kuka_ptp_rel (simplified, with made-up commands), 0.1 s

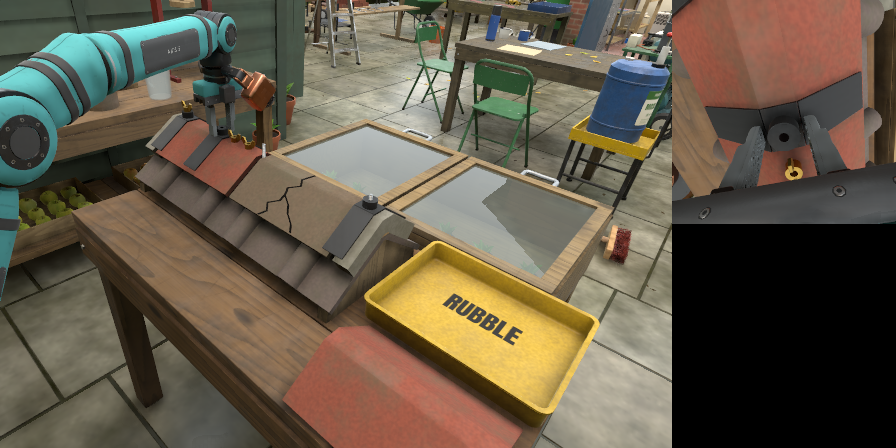R joints -21 28 63 0 89 114, 873 311 200, 0 0 -100, 100 -5 0, 41. Base. Camera 216 -544 618, 68 49 -55, 62 -78 6

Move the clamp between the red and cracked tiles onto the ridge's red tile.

GRIP(45.1)
